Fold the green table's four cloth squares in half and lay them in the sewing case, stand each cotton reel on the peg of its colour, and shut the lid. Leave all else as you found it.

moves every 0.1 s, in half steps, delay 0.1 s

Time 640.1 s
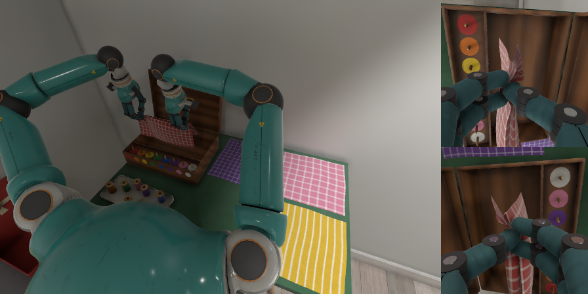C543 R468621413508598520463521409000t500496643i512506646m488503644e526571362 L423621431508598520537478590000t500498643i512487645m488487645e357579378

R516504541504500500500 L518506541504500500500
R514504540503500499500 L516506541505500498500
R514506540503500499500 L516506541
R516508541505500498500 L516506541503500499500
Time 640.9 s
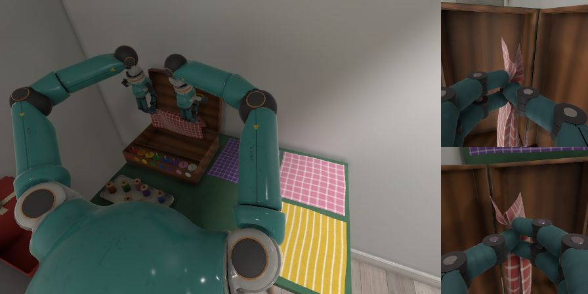C543 R475628429510597524464526410000t500496643i512506646m488503644e524578366 L430627447509597524537474589000t500498643i512487645m488487645e368582387

R505542515 L505544515
R506542513 L506542513
R507538516 L507540516
R507536520 L507538520
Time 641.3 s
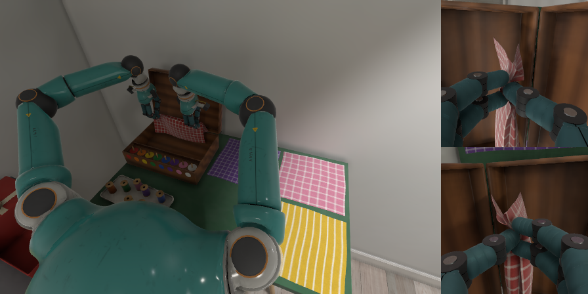C543 R476635432510597524464526410000t500496643i512506646m488503644e524581367 L431635450509597524537474589000t500498643i512487645m488487645e369584388

R511532528 L511532526
R512526530 L514528531
R511520526 L511520528
R507514520 L507514520
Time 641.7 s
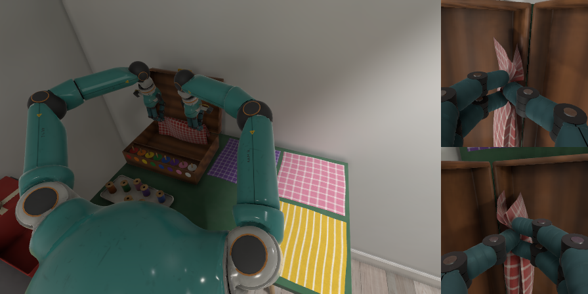C543 R479642438510597524464526410000t500496643i512506646m488503644e523587369 L434642457509597524537474589000t500498643i512487645m488487645e374588392

L505506510501500498500
R501502503
hold
hold
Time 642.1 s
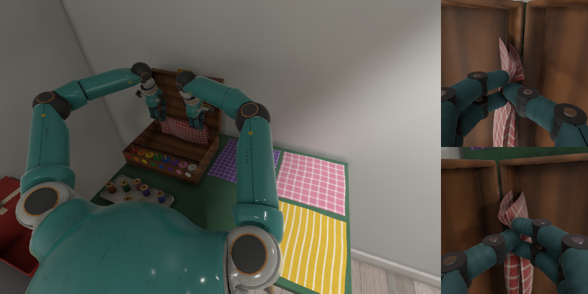C543 R479643440510597524464526410000t500496643i512506646m488503644e522588370 L434643458510596524536474589000t500498643i512487645m488487645e375589392

hold
hold
hold
hold
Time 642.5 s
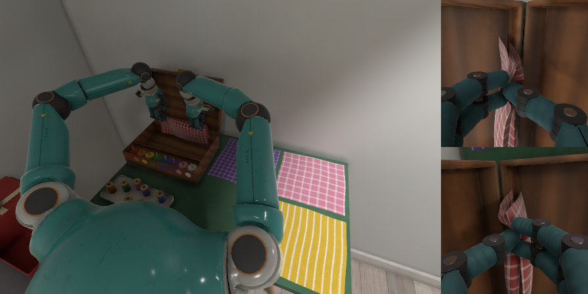C543 R479643440510597524464526410000t500496643i512506646m488503644e522588370 L434643458510596524536474589000t500498643i512487645m488487645e375589392

hold
hold
R500502500502500501500 L500504500
R498508499503500499500 L499510497
R499516497503500499500 L500516496503500499500
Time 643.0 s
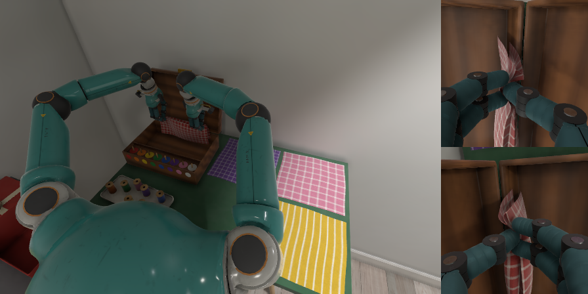C543 R479643440510596524464526411000t500496643i512506646m488503644e523588370 L434643458510596524536474589000t500498643i512487645m488487645e375589392

R498520495504500500500 L499518497505500498500
R500520496505500498500e508494497 L497520497
R497518497505500498500e500496500 L498518495504498500500
R497516492505500498500 L497516492505500498500
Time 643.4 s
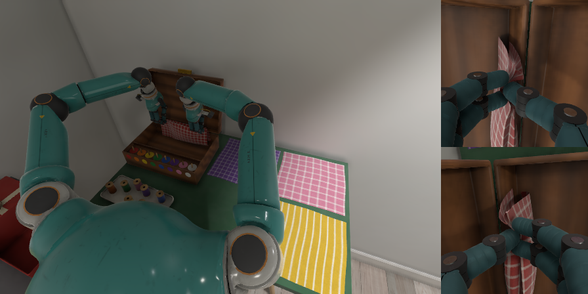C543 R479648439511595528464530412000t500496643i512506646m488503644e524588369 L434648457511596527536471589000t500498643i512487645m488487645e372590392

R496516488 L495516490
R496512488503500499500 L494514487503500499500
R495514485503500499500 L495514485504500500500
R495514485504500500500 L495514485505500498500
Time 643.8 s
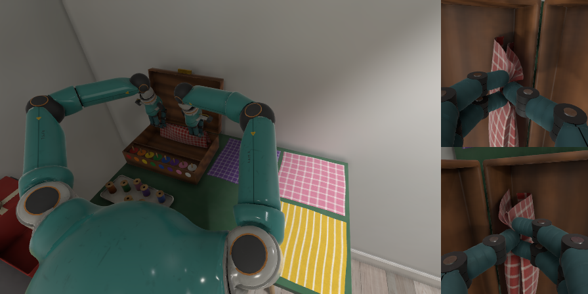C543 R478651437512595530464532412000t500496643i512506646m488503644e525588369 L433651455512595529536468588000t500498643i512487645m488487645e369591390

R493512484504500500500 L495514485
R493512484503500499500 L494512487503500499500
R494512487503500497500 L492512486503500499500
R494514487 L493514484503500497500
